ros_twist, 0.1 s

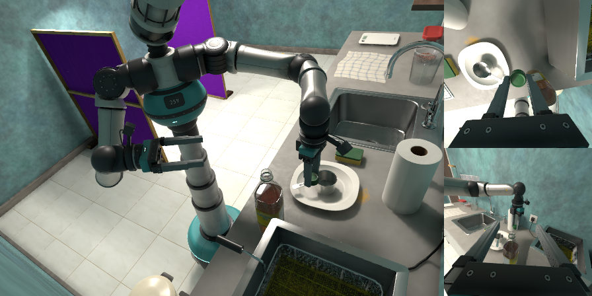R 402 33 411, 16 98 -11, 99 -17 0, 80. L 446 316 235, 0 0 -100, 60 -80 0, 35. Camera 945 40 861, -76 7 -65, 24 96 -17

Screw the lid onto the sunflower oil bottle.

right_twist: {linear: {x: 0.040, y: 0.098, z: -0.234}, angular: {x: -0.09, y: 0.02, z: 0.23}}
right_gripper: {position: 0.080}
left_twist: {linear: {x: -0.031, y: -0.107, z: 0.194}, angular: {x: 0.01, y: -0.03, z: 0.89}}
left_gripper: {position: 0.000}
